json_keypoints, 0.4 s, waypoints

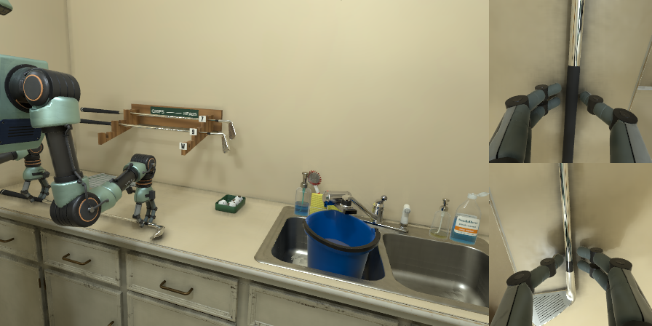R 389 -270 22, 1 0 -100, 100 -1 1, 20, tips 0 -19 145, 12 18 146, -12 18 147. L 395 319 22, 1 0 -100, -100 1 -1, 28, tips 0 23 145, 12 -22 147, -12 -23 146. Base. Camera -499 -955 510, 93 30 -21, 32 -95 6
{"right": {"points": [387.2, -270.2, 141.7, 369.1, -269.9, 21.4, 408.8, -270.2, 22.0], "thumb": [0.0, -19.0, 145.3], "index": [11.5, 17.7, 146.5], "middle": [-11.5, 17.9, 146.5]}, "left": {"points": [394.0, 319.8, 142.2, 371.0, 319.3, 22.0, 419.0, 319.0, 22.4], "thumb": [0.0, 22.8, 145.3], "index": [11.5, -21.9, 146.6], "middle": [-11.5, -22.9, 146.2]}, "base": [0.0, 0.0, 0.000]}

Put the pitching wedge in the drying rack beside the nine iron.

{"right": {"points": [387.4, -271.0, 136.0, 375.1, -270.6, 15.9, 401.1, -270.8, 16.1], "thumb": [0.0, -12.9, 145.3], "index": [11.5, 10.0, 146.5], "middle": [-11.5, 9.9, 146.5]}, "left": {"points": [394.0, 319.8, 136.6, 376.4, 319.5, 16.6, 411.3, 319.3, 16.6], "thumb": [0.0, 15.5, 145.3], "index": [11.5, -13.9, 146.6], "middle": [-11.5, -16.6, 146.2]}}
